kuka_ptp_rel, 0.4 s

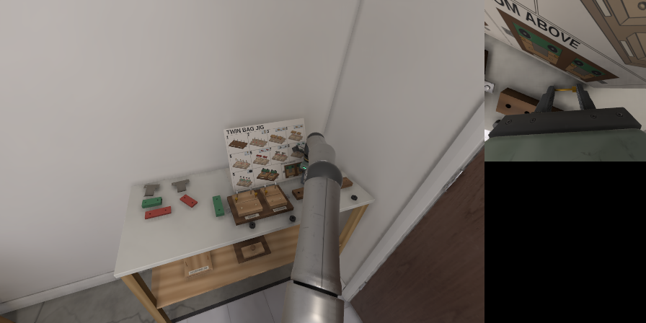R joints 36 67 3 42 -3 72 -67, 627 -413 16, 0 0 -100, 54 -84 0, 43. Torso joints 450. Base. Camera 16 123 677, 77 -25 -59, -31 -95 0

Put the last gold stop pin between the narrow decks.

PTP_REL {A1 -0.43, A2 -7.78, A3 -3.07, A4 10.99, A5 2.92, A6 -3.29, A7 16.12}
GRIP(32.4)
